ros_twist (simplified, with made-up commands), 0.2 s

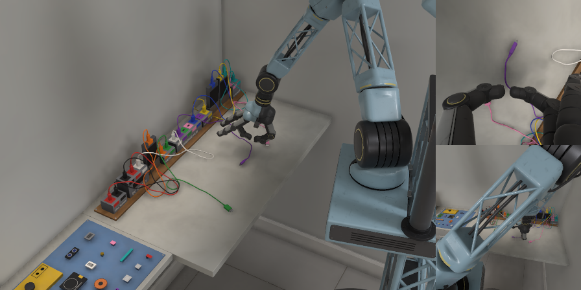R 516 -380 881, 20 3 -98, 98 3 20, 7, tips 0 -18 156, 30 120 161, 0 12 157, -30 122 159. Base. Camera 122 1434 2290, 22 -76 -61, -96 -27 -2

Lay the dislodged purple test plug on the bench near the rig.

twist: {linear: {x: 0.005, y: 0.029, z: 0.047}, angular: {x: 0.24, y: 0.16, z: -1.27}}
gripper: {position: 0.009}
thumb: {thumb_x: 0.000, thumb_y: 0.001, thumb_z: 0.003}
index: {index_x: 0.000, index_y: -0.012, index_z: 0.006}
middle: {middle_x: 0.000, middle_y: -0.002, middle_z: 0.003}
ring: {ring_x: 0.000, ring_y: -0.005, ring_z: -0.001}
cmd_vel: {linear: {x: 0.000, y: 0.000}, angular: {z: 0.00}}
